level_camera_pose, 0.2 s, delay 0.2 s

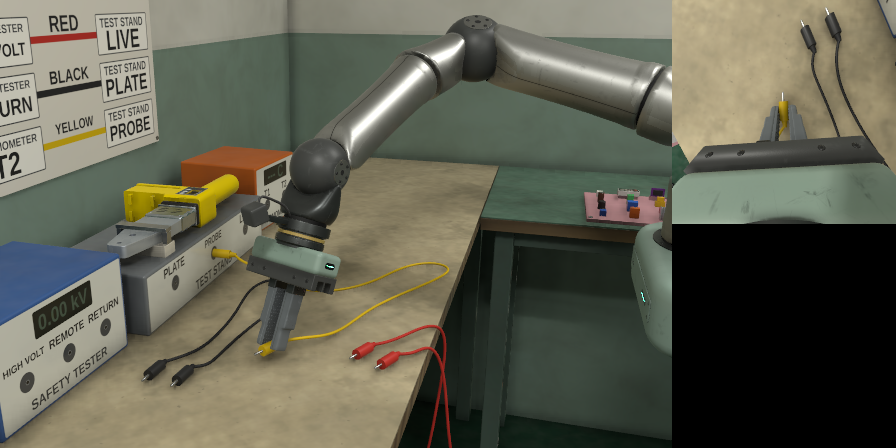R -79 412 823, -26 91 -33, -78 0 63, 13. Base. Camera 439, 0 30 95, 100 0 0
R480603456474591467422500563013 B500500500

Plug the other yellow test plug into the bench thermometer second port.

R482594476467591475435498576000
